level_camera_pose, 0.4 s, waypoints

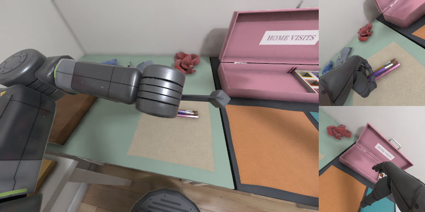R 388 144 173, 0 100 0, 19 0 98, 96, tips 15 -12 123, 21 106 124, 4 106 125, -13 107 122, -28 104 102. L 23 317 223, 0 100 0, -15 0 -99, 0, tips 18 -36 106, 19 -55 108, 7 -45 63, -10 -43 57, -21 -41 52. Base. Head 12 32. Camera 1117, -6 79 61, 100 7 0
R597536293500600500519500598096t500500500i500500500m500500500r500500500l500500500 L506579306500600500485500401000t500500500i500500500m500500500r500500500l500500500 B500500500 E500500

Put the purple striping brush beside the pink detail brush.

L506582306t502485491i502515490r500499500
